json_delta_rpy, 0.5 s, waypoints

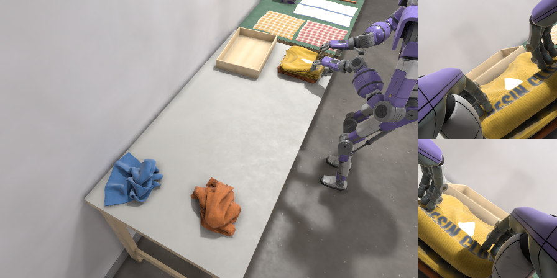R 362 -91 72, 41 11 -91, 90 13 42, 43, tips 15 18 124, 21 76 125, 4 76 125, -12 77 122. L 365 46 71, 40 -13 -91, -89 18 -41, 44, tips 15 -17 124, 21 -76 125, 4 -76 125, -13 -77 122. Base. Camera 337 1474 1091, 28 -56 -78, -90 -44 0

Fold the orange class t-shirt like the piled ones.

{"right": {"position": {"x": -12.1, "y": 0.1, "z": 48.3}, "rotation": {"roll": -0.4, "pitch": 4.0, "yaw": -0.5}, "thumb": {"thumb_x": 0.1, "thumb_y": -0.8, "thumb_z": 0.2}, "index": {"index_x": 0.0, "index_y": -0.1, "index_z": 0.0}, "middle": {"middle_x": 0.0, "middle_y": -0.1, "middle_z": 0.0}, "ring": {"ring_x": 0.0, "ring_y": 0.1, "ring_z": 0.0}}, "left": {"position": {"x": -12.3, "y": 1.4, "z": 55.2}, "rotation": {"roll": 0.3, "pitch": 4.2, "yaw": 0.9}, "thumb": {"thumb_x": 0.2, "thumb_y": 0.3, "thumb_z": 0.0}, "index": {"index_x": 0.1, "index_y": -0.4, "index_z": 0.0}, "middle": {"middle_x": 0.0, "middle_y": -0.1, "middle_z": 0.1}, "ring": {"ring_x": 0.0, "ring_y": -0.1, "ring_z": 0.0}}}
